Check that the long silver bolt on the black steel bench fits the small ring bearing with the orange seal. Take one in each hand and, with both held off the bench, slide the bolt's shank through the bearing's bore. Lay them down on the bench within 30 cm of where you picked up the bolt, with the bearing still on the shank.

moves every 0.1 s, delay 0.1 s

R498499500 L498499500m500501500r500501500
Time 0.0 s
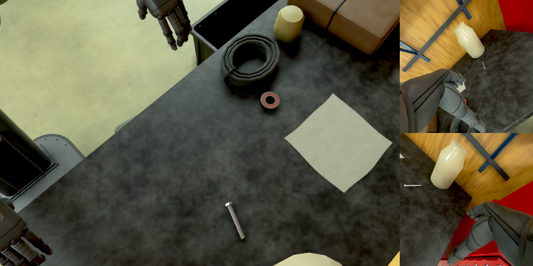C566 R430657278500600500569500428081t513490603i518589604m503590605r489590602l476588586e347595263 L480654374500600500431500572081t513510603i518411604m503410605r489410602l476412586e417624447

L504502500500498500500t500495501i500505501m500505500r500505500l500503502
L513508500500495500500
L525516501500490500500i500506501m500505500r500505500l500503502
R499500500 L537523501500486500500t500494501i500502501m500501500r500503500l500503502
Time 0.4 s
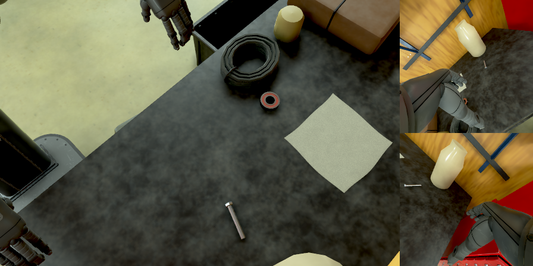C566 R430657278500600500569500428081t513490603i518589604m503590605r489590602l476588586e347595263 L483655374500600500429500570078t513506604i518416605m503415605r489415602l476415587e418624447

L546529502500482499500t500486502i500506501m500503500
L553534502500480499500t500496501i500501500m500501500
L556538502500479499500t500491501i500505500m500503500
L557541502500479499500t500507499i500497499m500501500
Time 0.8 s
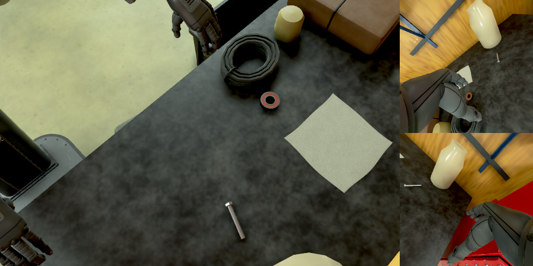C566 R430657278500600500569500428081t513490603i518589604m503590605r489590602l476588586e347595263 L498665374499600500416499555067t513498606i518420606m503417605r490417602l476417589e427624443

L556543502501480499500
L555544501501481498500
L553545501501482498500t500503499
L552547501500483498500
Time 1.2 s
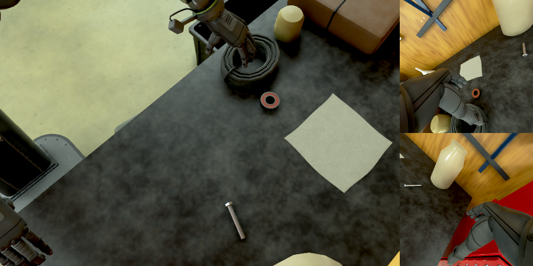C566 R430657278500600500569500428081t513490603i518589604m503590605r489590602l476588586e347595263 L518679375499600500406499535073t513503605i518418605m503418605r490417602l476417589e440633436

L550550501500485499500
L548552501500486499500
L542552501501489499500
L536549501501491498500
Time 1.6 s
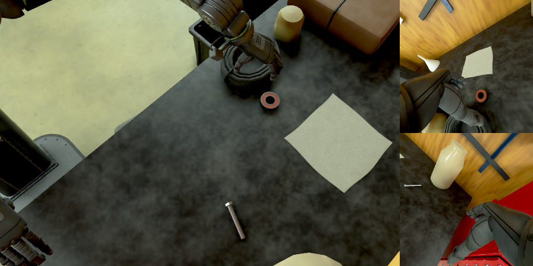C566 R430657278500600500569500428081t513490603i518589604m503590605r489590602l476588586e347595263 L535696375499600499402499519073t513504604i518418605m503418605r490417602l476417589e450649426

L528543500501494498500
L522536500
L515528500501498499500
L510521500
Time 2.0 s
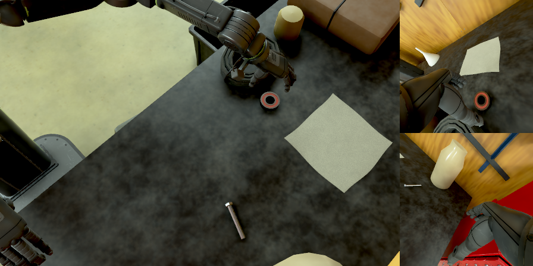C566 R430657278500600500569500428081t513490603i518589604m503590605r489590602l476588586e347595263 L545710375499600500401499512073t513504604i518418605m503418605r490417602l476417589e455662416

L505513500
L502506500
hold
L499499500
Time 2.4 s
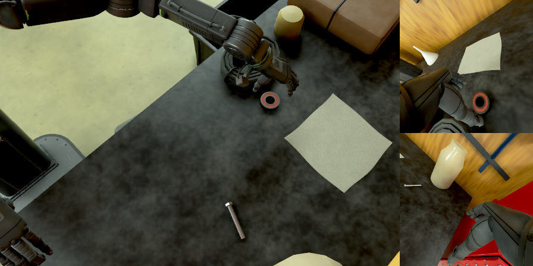C566 R430657278500600500569500427081t513490603i518589604m503590605r489590602l476588586e347595263 L547715375499600500401499512073t513504604i518418605m503418605r490417602l476417589e457666412

hold
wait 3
L497498500
L497497500
hold
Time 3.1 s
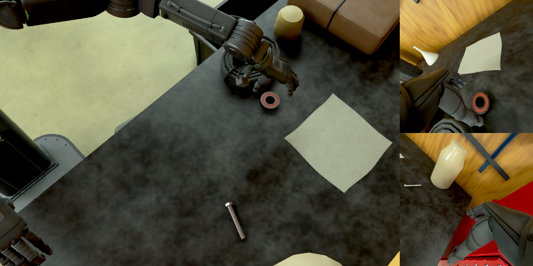C566 R430657278500600500569500428081t513490603i518589604m503590605r489590602l476588586e347595263 L547715375500600500401500512073t513504604i518418605m503418605r490417602l476417589e457666412

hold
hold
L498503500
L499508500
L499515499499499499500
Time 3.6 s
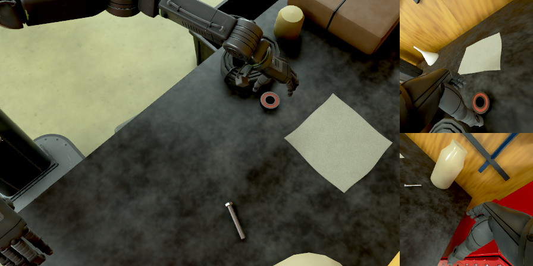C566 R430657278500600500569500428081t513490603i518589604m503590605r489590602l476588586e347595263 L547714375500600500401500512073t513504604i518418605m503418605r490417602l476417589e457665412

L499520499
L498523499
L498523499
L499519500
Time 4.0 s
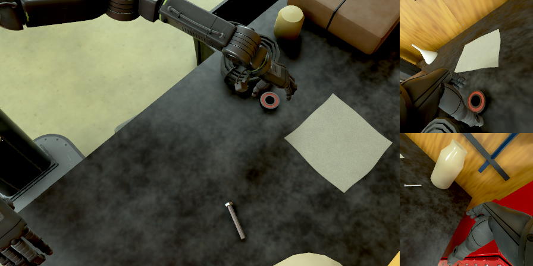C566 R430657278500600500569500428081t513490603i518589604m503590605r489590602l476588586e347595263 L547721374500600500401500511073t513504604i518418605m503418605r490417602l476417589e456668411

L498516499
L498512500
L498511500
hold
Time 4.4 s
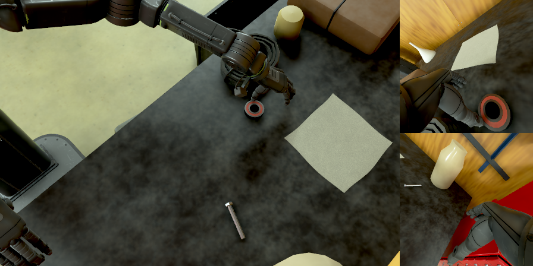C566 R430657278500600500569500428081t513490603i518589604m503590605r489590602l476588586e347594263 L547725374500600499401500511074t512504604i518418605m503418605r490417602l476417589e457670409

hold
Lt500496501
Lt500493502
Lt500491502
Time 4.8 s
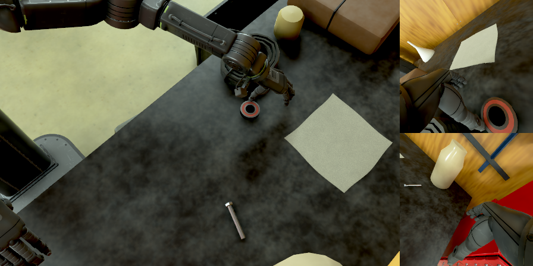C566 R430657278500600500569500427081t513490603i518589604m503590605r489590602l476588586e347595263 L547726374498600499401498511080t513510603i518418605m503418605r490417602l476417589e457671408

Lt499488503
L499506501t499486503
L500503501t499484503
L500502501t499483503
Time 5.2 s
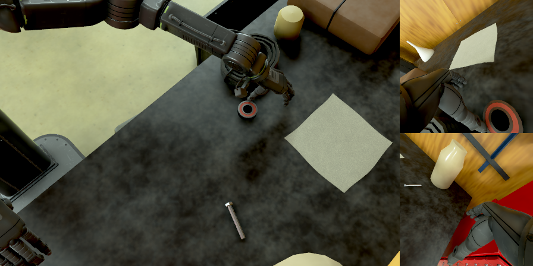C566 R430657278500600500569500428081t513490603i518589604m503590605r489590602l476588586e347595263 L547726374498600499401498511081t513512603i518418605m503418605r490417602l476417589e457671408

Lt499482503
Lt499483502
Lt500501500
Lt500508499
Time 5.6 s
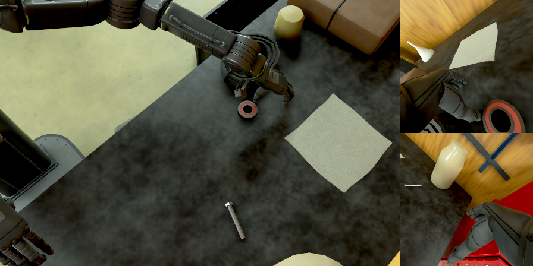C566 R431658278500600500569500428081t513490603i518589604m503590605r489590602l476588586e347595263 L547728374499600500401499511064t512495606i518418605m503418605r490417602l476417589e457671409

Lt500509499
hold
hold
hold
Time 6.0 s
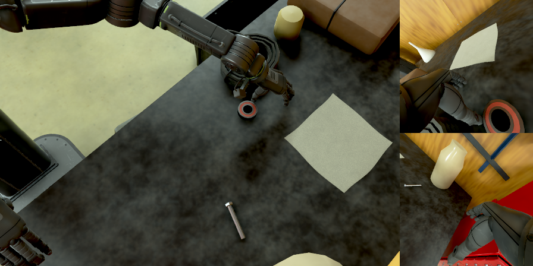C566 R430657278500600500569500428081t513490603i518589604m503590605r489590602l476588586e347595263 L547727374500600500401500511072t512502605i518418605m503418605r490417602l476417589e456671409

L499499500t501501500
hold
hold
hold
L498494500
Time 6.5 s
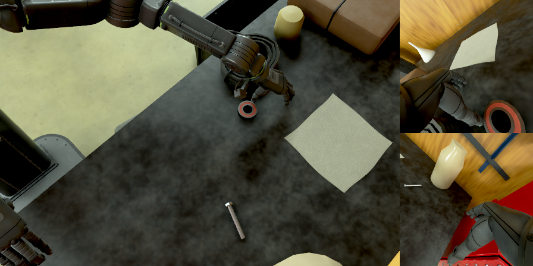C566 R430657278500600500569500428081t513490603i518589604m503590605r489590602l476588586e347595263 L547727374500600500401501511073t513503605i518418605m503418605r490417602l476417589e456671409

L497489499
L495481499500501500500
L492477497500502500500
L487475495500504500500
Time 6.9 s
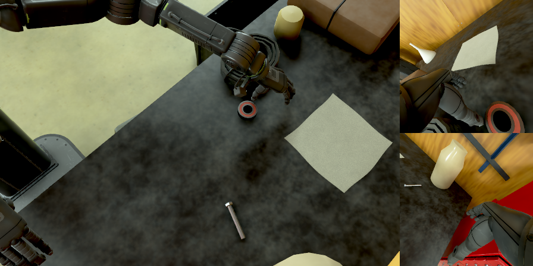C566 R430657278500600500569500428081t513490603i518589604m503590605r489590602l476588586e347595263 L547723374500600500401501511073t513503605i518418605m503418605r490417602l476417589e456670410

L481477492500506500500
L476484490500508500500
L472494488500509501500
L472505488500509501500
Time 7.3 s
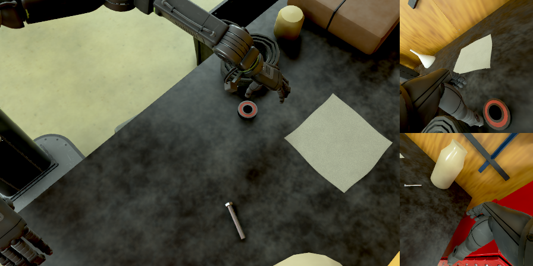C566 R430657278500600500569500428081t513490603i518589604m503590605r489590602l476588586e347595263 L541717371501600500402501518073t513503605i518418605m503418605r490417602l476417589e455665416

L475514490500508501500
L481520492500506501500e497497505
L486522494500505501500
L491520497
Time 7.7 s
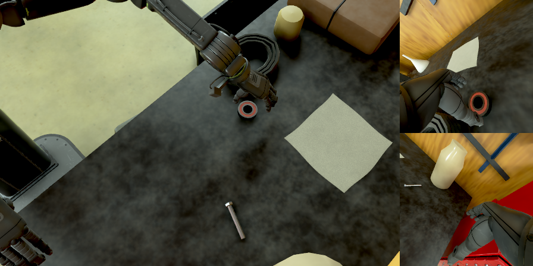C566 R430657278500600500569500427081t513490603i518589604m503590605r489590602l476588586e347595263 L534722368500600500404500526073t513503605i518418605m503418605r490417602l476417589e453662420

L494516498
L496512499
L497509500
L498505500
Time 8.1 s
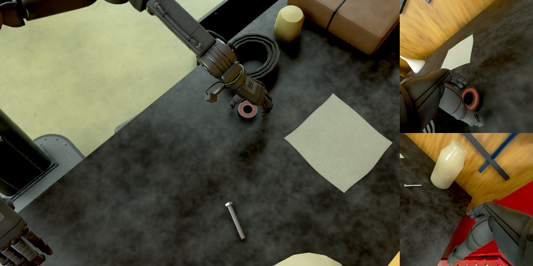C566 R430657278500600500569500428081t513490603i518589604m503590605r489590602l476588586e347595263 L532727367500600500404500528073t513503605i518418605m503418605r490417602l476417589e453663420

hold
Lm500499500
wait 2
Rt500505501i500495501m500495500r500495500l500497502 Lt500496500i500505500m500505500r500505500l500502501
hold
Ri500494501m500495500r500495500l500497502 Lt500496500i500504500m500505500r500505500l500503501
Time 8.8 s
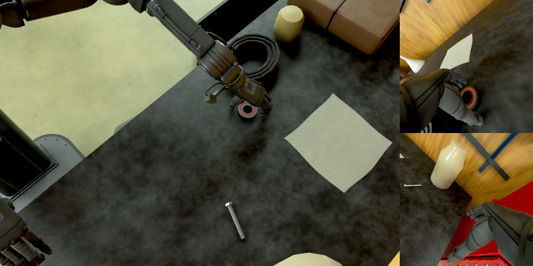C566 R430657278500600500569500427081t513492604i518586605m503587605r490587602l476586587e347595263 L532728367500600500404500528069t513501605i518421606m503419605r490420602l476418589e453664420

Rt500505501i500498500m500499500r500497500l500497501 Lt500496500i500504500m500505501r500505500l501504502
Rt500513502i500494501m500497500l500498501 Lt500496500i500504500m500505501r500505500
Rt500503501i500499500m500499500 Lt500496500i500504500m500505500r500505500l500505502
Rt500509501i500496501m500497500 Lt500496500i500504500m500505500r500505500l500508501
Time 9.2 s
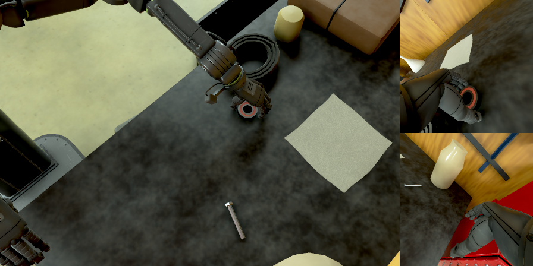C566 R430657278500600500569500428068t513501606i518580606m503583605r490583602l476583588e347595263 L532728367500600500404500528060t513497605i518426605m503424606r490426602l477422591e453664420

Rt500494498i500502499m500499500 Lt500496500i500504500m500505500r500505500
Li500504500m500505500r500505500
Rt500493499i500503499 Lt500497500i500504500m500505500r500505500l500504500
Lt500496500i500505500m500505500r500505500l500505500
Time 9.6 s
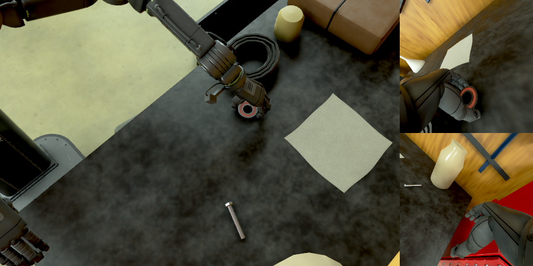C566 R430657278500600500569500427071t513498604i518581605m503582605r490583602l476583588e347595263 L532728367500600500404500528052t513493605i518430605m503429605r490432602l477430592e453664420

Lt500501500m500505500r500505500l500505500
Li500502500m500505500r500505500l500504500
Lt500489499i500505499m500502499r500501500l499500500
Lt501474496i500511498m500504499l500499500
